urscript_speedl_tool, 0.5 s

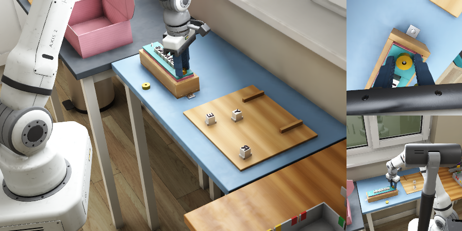R -44 799 1311, 1 100 0, -48 0 -88, 31. Camera 877, -5 59 80, 100 9 0

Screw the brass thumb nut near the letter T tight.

speedl(in_tool([0.001, -0.001, 0.001, 0.00, -0.01, -1.73]), a=5)
rq_move(215)
